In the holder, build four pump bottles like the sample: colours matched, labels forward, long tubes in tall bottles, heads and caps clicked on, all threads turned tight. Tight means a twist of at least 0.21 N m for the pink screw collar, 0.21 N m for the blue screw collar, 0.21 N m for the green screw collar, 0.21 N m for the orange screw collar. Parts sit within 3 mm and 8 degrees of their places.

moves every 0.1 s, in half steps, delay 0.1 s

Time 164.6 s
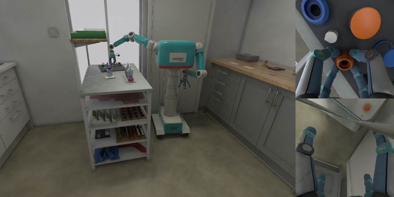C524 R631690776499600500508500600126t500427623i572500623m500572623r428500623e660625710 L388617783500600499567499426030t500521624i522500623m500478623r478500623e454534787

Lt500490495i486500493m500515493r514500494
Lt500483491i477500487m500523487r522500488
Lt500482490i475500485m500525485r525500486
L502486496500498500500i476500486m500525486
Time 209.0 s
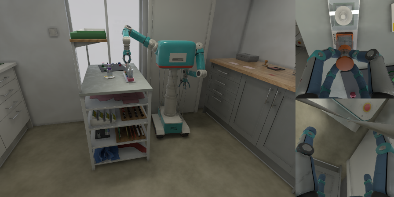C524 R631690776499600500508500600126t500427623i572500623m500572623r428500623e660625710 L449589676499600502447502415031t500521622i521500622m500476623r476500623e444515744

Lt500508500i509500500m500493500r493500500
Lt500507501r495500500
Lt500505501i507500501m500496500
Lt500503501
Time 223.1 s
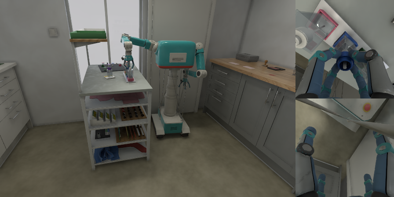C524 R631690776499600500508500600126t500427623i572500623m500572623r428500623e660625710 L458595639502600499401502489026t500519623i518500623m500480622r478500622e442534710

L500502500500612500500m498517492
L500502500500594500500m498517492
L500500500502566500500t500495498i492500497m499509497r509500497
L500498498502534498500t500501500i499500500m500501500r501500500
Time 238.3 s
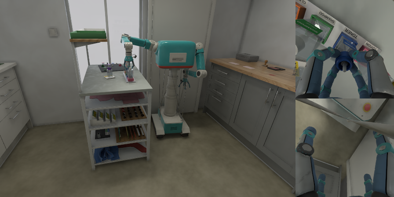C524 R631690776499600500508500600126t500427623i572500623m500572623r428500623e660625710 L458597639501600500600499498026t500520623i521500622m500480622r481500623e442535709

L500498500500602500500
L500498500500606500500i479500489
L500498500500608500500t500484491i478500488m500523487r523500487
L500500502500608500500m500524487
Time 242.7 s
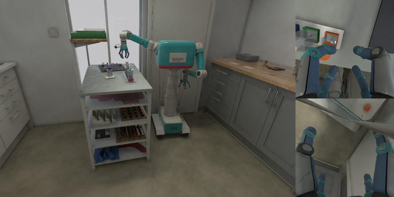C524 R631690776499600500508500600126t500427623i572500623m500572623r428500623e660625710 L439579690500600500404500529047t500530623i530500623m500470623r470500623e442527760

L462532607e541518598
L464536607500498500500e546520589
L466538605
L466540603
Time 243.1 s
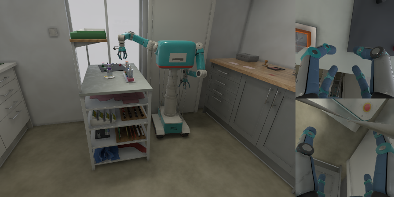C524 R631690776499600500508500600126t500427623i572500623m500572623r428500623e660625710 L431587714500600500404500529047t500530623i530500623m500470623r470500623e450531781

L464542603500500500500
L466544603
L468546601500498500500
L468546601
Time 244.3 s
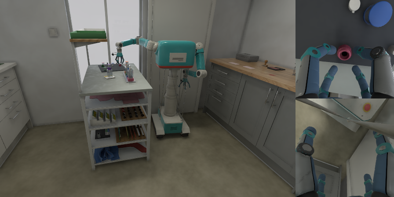C524 R631690776499600500508500600126t500427623i572500623m500572623r428500623e660625710 L415610764500600499404500527047t500530623i530500623m500470623r469500623e474546806

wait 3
L500496498
hold
L500498498
hold
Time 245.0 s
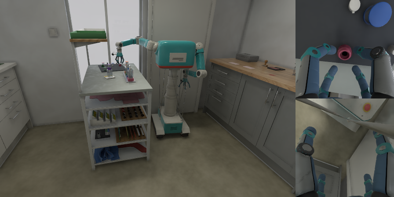C524 R631690776499600500508500600126t500427623i572500623m500572623r428500623e660625710 L415609763500600499404500527047t500530623i530500623m500470623r469500623e473546806

hold
L500512498
L500526500
L500532500
L502530500
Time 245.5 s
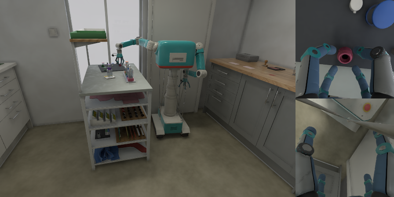C524 R631690776499600500508500600126t500427623i572500623m500572623r428500623e660625710 L415613763500600499404500527047t500530623i530500623m500470623r469500623e473547806

L500518500
L500506500t500497500i497500500m500503500r504500500
Lt500496500i496500500m500504500r505500500
hold
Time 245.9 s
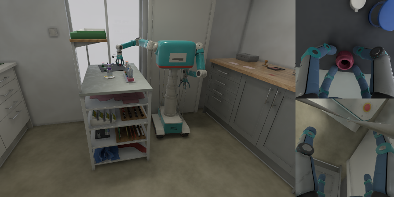C524 R631690776499600500508500600126t500427623i572500623m500572623r428500623e660625710 L415617763500600499404500527044t500529623i529500623m500471623r471500623e473550806

Lt500496500i496500500m500504500r505500500
Lt500496500i496500500m500504500r505500500
Li496500500r505500500
Lt500496500i496500500m500504500r505500500
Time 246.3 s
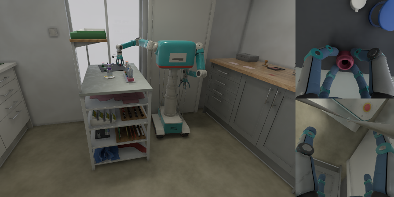C524 R631690776499600500508500600126t500427623i572500623m500572623r428500623e660625710 L415617763500600499404500527035t500524623i525500623m500476623r477500623e473550806

Lt500496500i496500500m500504500r505500500
Li496500501r505500500
Lt500499500i499500500m500501500r502500499
Lt500493497i489500495m500510496r512500495
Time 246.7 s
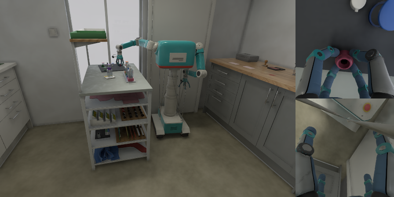C524 R631690776499600500508500600126t500427623i572500623m500572623r428500623e660625710 L415617763499600499404500527030t500521623i523500624m500478623r480500624e473550806

Lt500487493i479500489m500520490r521500488
L500494498t500483490i474500485m500525486r526500484
L503476490500492500500t500484491i476500486m500523487r525500485
L508458481500482500500t500485492i476500487
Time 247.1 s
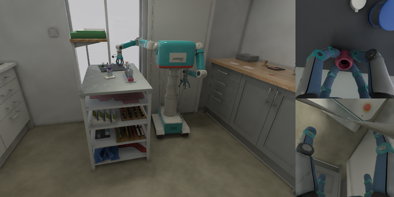C524 R631690776499600500508500600126t500427623i572500623m500572623r428500623e660625710 L415616763500600499403500526026t500520622i521500622m500480622r481500622e473550806

L516444457500460500500r524500486
L523436432500438500500
L528434414500424500500
L533436407500418502500
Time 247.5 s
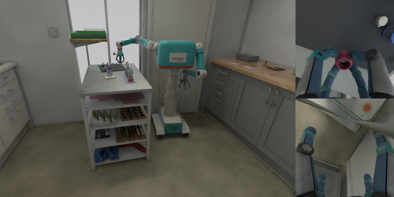C524 R631690776499600500508500600126t500427623i572500623m500572623r428500623e660625710 L419604752499600499400499491026t500520622i521500622m500480622r481500622e471544804

L533438405500414502500
L533442405500414500500
L531448405500414500500
L531452405502414500500e443494442
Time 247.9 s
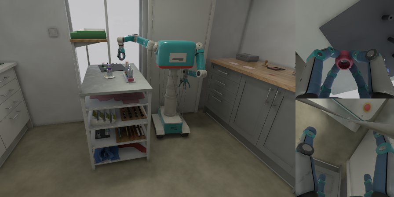C524 R631690776499600500508500600126t500427623i572500623m500572623r428500623e660625710 L426591732499600499426498433026t500520622i521500622m500480622r481500622e463539797

L531458405502414500500
L529462404500414500500
L529468404502414500500
L530474402502414498500
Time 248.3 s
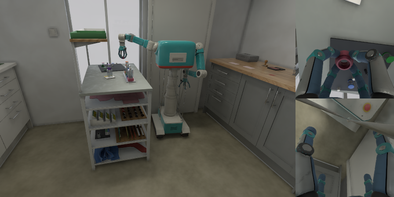C524 R631690776499600500508500600126t500427623i572500623m500572623r428500623e660625710 L433583711499600499482499402026t500520622i521500622m500480622r481500622e451537784

L530478402502414498500
L529482404500414498500
L529484406500412498500
L529486406500412500500
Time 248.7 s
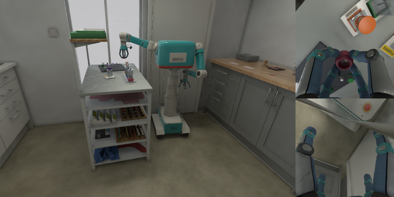C524 R631690776499600500508500600126t500427623i572500623m500572623r428500623e660625710 L440578688500600501553501415026t500520622i521500622m500480622r481500622e439535759

L529488406500414500500
L529490406500414500500
L531490409500414498500
L531492409500414498500
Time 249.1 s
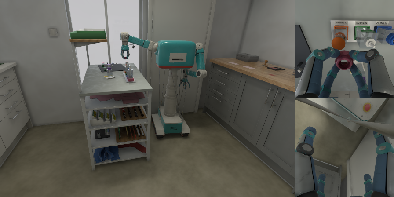C524 R631690776499600500508500600126t500427623i572500623m500572623r428500623e660625710 L446576670500600501590501457026t500520622i521500622m500480622r481500622e437533743

L531494409498412500500
L531496409498412500500
L531496411498414500500
L531500411498414500500
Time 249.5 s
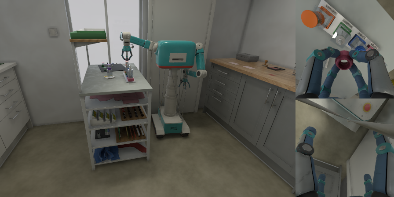C524 R631690776499600500508500600126t500427623i572500623m500572623r428500623e660625710 L453576650500600500598500521026t500520622i521500622m500480622r481500622e439531723

L531502411500412500500
L531504411500412500500
L533506413498414500500
L532508419498420500500
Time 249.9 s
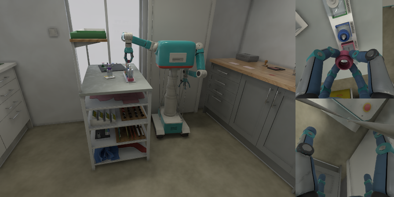C524 R631690776499600500508500600126t500427623i572500623m500572623r428500623e660625710 L460577630500600500565499576026t500520622i521500622m500480622r481500622e446530704

L524506436500436500500
L517506453500454500500
L508502477498474500500
hold
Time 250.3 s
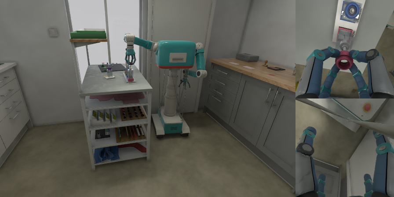C524 R631690776499600500508500600126t500427623i572500623m500572623r428500623e660625710 L465579617501600500528499596026t500520622i521500622m500480622r481500622e455532690

hold
hold
hold
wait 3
L497510512
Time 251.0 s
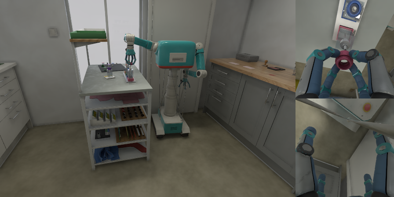C524 R631690776499600500508500600126t500427623i572500623m500572623r428500623e660625710 L465578617501600500527500596026t500520622i521500622m500480622r481500622e456532689

L494522520
L492530517
L495530508
L500526502
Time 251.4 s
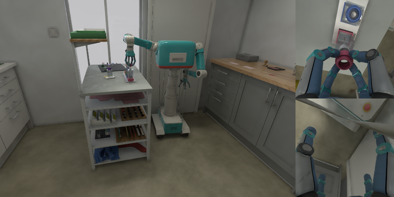C524 R631690776499600500508500600126t500427623i572500623m500572623r428500623e660625710 L464583620501600500527500596026t500520622i521500622m500480622r481500622e453533692

L500520502
L500510502
hold
hold
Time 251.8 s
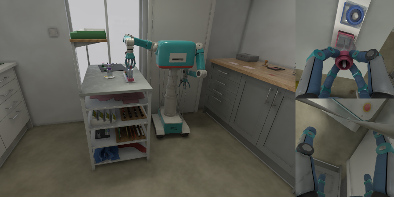C524 R631690776499600500508500600126t500427623i572500623m500572623r428500623e660625710 L464587620501600499527501596026t500520622i521500622m500480622r481500622e452534693

L500502500
L500502500500506500500
L500502500500532500500
L500502500500562500500
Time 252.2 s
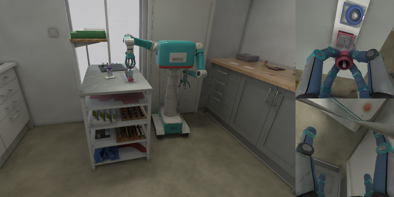C524 R631690776499600500508500600126t500427623i572500623m500572623r428500623e660625710 L464587620500600499531501595026t500520622i521500622m500480622r481500622e452534693

L500502500502590500500e504492498
L500502500502608500500
L500502500500616500500
L500502500500618500500
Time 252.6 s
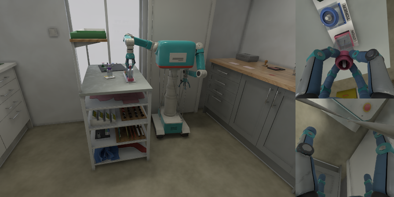C524 R631690776499600500508500600126t500427623i572500623m500572623r428500623e660625710 L463587620500600500584500554026t500520622i521500622m500480622r481500622e453533692

L500502502500618500500
L500502502500618500500
L500502502500618500500
L500502502500618500500
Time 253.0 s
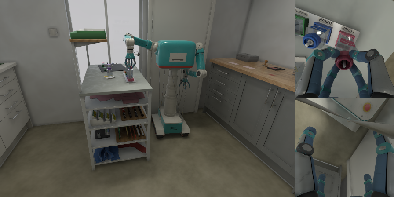C524 R631690776499600500508500600126t500427623i572500623m500572623r428500623e660625710 L463587620500600499596500471026t500520622i521500622m500480622r481500622e453532692

L500502502500618500500
L500502502500618498500
L500502502502620498500
L500504502502620500500
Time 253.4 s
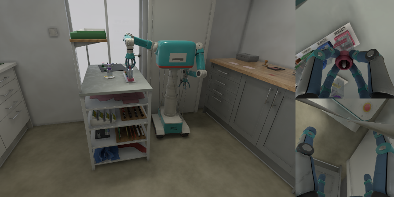C524 R631690776499600500508500600126t500427623i572500623m500572623r428500623e660625710 L463587620501600500540499408026t500520622i521500622m500480622r481500622e453532693

L502504502500618500500
L502502502500618500500
L502502502502618500500
L502504502502618500500
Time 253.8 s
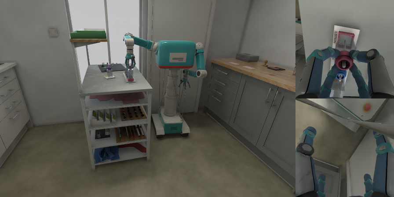C524 R631690776499600500508500600126t500427623i572500623m500572623r428500623e660625710 L463587621501600500455500411026t500520622i521500622m500480622r481500622e453531693

L502504502500618500500e504490500
L502502500500618500500
L502502500500618500500
L502504500500618500500
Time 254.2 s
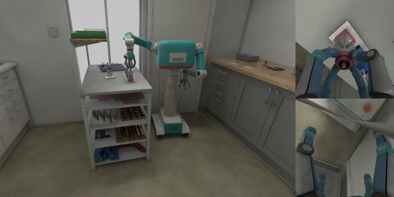C524 R631690776499600500508500600126t500427623i572500623m500572623r428500623e660625710 L464587621500600499403500476026t500520622i521500622m500480622r481500622e454529693

L500504500500618498500
L502502500502616498500
L502502500502602500500
L502502498502582500500t500489495i481500491m501518491r518500491
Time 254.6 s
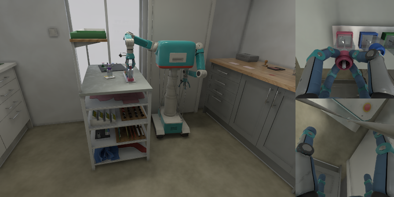C524 R631690776499600500508500600126t500427623i572500623m500572623r428500623e660625710 L464588621501600499423501564026t500520622i521500622m500480622r481500622e454529693

L500500500500548500500t500496499i493500498m500506498r507500498
L500498500500514500500t500501500i501500500m500499500r499500500
L500498500500472500500t500502500i502500500m500498500r498500500
L500500500500436500500t500503500i503500500m500497500r497500500
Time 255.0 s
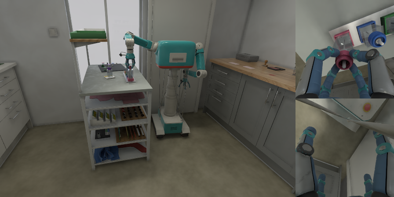C524 R631690776499600500508500600126t500427623i572500623m500572623r428500623e660625710 L464587621501600499435501576030t500521622i523500623m500478622r480500623e454528693

L500500500500408500500
L500498500500390500500i502500500r498500500
L500496500500382500500
L500496500500380500500
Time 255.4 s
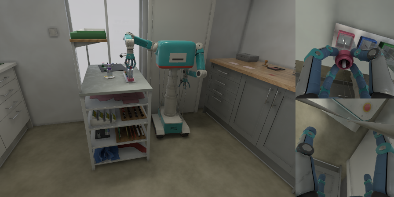C524 R631690776499600500508500600126t500427623i572500623m500572623r428500623e660625710 L464588621501600500401501515034t500524622i525500623m500476622r477500623e454529693

L498496500500382500500
L498498500500382500500
L500498500500380500500
L500498500500380500500
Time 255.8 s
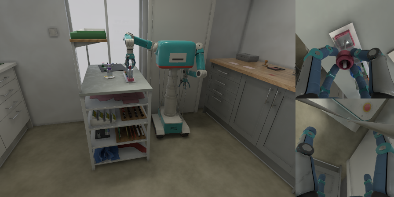C524 R631690776499600500508500600126t500427623i572500623m500572623r428500623e660625710 L463588620501600500425500433035t500524622i526500623m500476622r477500623e454530692

L500498500500382500500
L500498500500382500500
L500498500500380500500
L500498502500380500500
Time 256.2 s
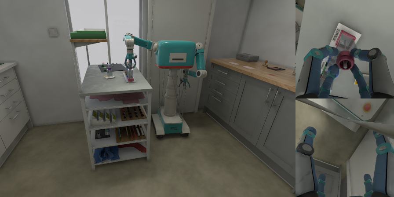C524 R631690776499600500508500600126t500427623i572500623m500572623r428500623e660625710 L463588620500600500504500400035t500524622i526500623m500476622r477500623e453531692

L502498502500382500500
L500498500500382500500
L500498500500382500500
L500498500500382500500e500496500
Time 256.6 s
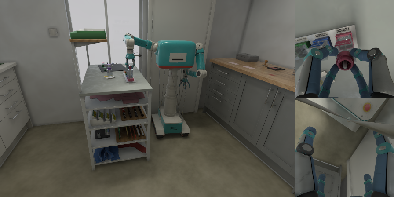C524 R631690776499600500508500600126t500427623i572500623m500572623r428500623e660625710 L463588620500600500580500440035t500524622i526500623m500476622r477500623e453532693

L500496500500380500500
L500496500500380500500
L500500502502382500500
L500498500502382500500
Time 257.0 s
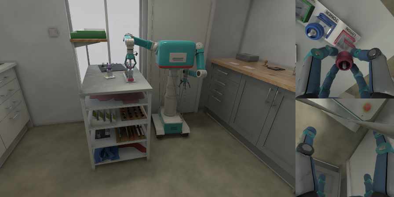C524 R631690776499600500508500600126t500427623i572500623m500572623r428500623e660625710 L463588621500600500594500534035t500524622i526500623m500476622r477500623e453532693

L500498500500380500500
L500498500500384500500t500498501i497500501m500503501r503500500
L500498500500398500500t500497501i496500501
L500498500500418500500t500496500i496500500m500504500r503500500
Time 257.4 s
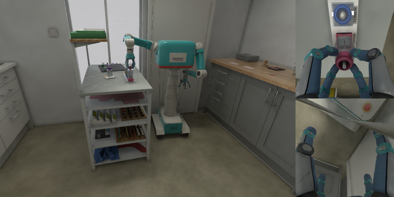C524 R631690776499600500508500600126t500427623i572500623m500572623r428500623e660625710 L463588620500600500545500589033t500523623i525500623m500477623r478500623e452533693

L500498500500454500500t500498499i496500499m500503499r504500499
L500498500500484500500t500492496i487500494m500513494r513500494
Lt500486493i479500489m500521489r521500489
Lt500484491i476500486m500524486r524500486
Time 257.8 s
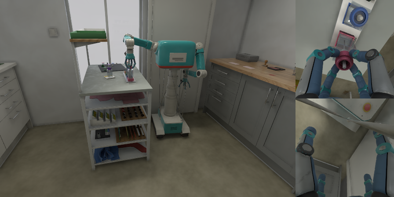C524 R631690776499600500508500600126t500427623i572500623m500572623r428500623e660625710 L463588620500600500517500598027t500520622i521500623m500479622r480500622e452533692

Lt500485492i477500487m500523487
L500496502500506500500i477500488
L500496502500532500500
L500498500500564500500
L500498500500592500500
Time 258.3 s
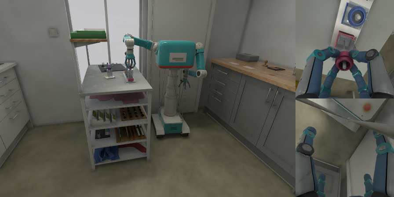C524 R631690776499600500508500600126t500427623i572500623m500572623r428500623e660625710 L463588621500600500527500596026t500519622i521500622m500480622r481500622e452533693

L500498500500608500500
L500498500500616500500
L500498500500620500500
L500498502500620500500
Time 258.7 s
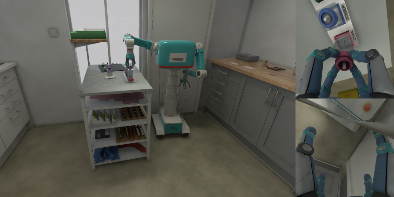C524 R631690776499600500508500600126t500427623i572500623m500572623r428500623e660625710 L463588620500600500586500551026t500519622i521500622m500480622r481500622e453533692

L500498502500618500500
L500498500500618500500
L500498500500620500500
L502498502500620500500
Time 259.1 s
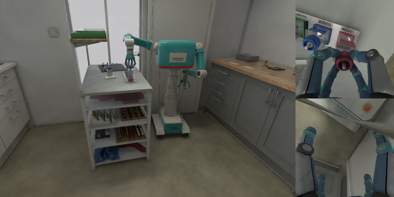C524 R631690776499600500508500600126t500427623i572500623m500572623r428500623e660625710 L463588620500600500594500466026t500519622i521500622m500480622r481500622e453532692

L502498502500620500500
L500498500500618500500
L500498500500618500500e504490500
L500498500500620500500
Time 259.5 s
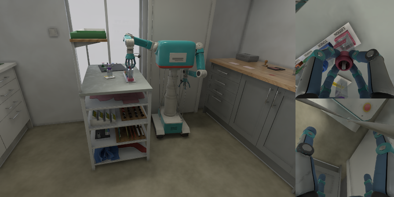C524 R631690776499600500508500600126t500427623i572500623m500572623r428500623e660625710 L463588620500600500533500406026t500519622i521500622m500480622r481500622e453532692

L500498500500620500500
L500498502500620500500
L500498502500618500500
L500498500500618500500
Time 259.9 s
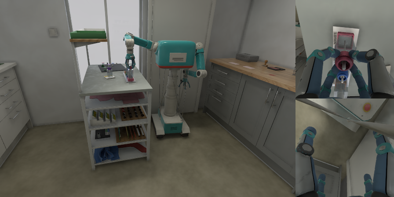C524 R631690776499600500508500600126t500427623i572500623m500572623r428500623e660625710 L463588620500600500448500415026t500519622i521500622m500480622r481500622e453530692

L502498500500620500500
L502498500500620500500
L500498500500620500500
L500498500500620500500
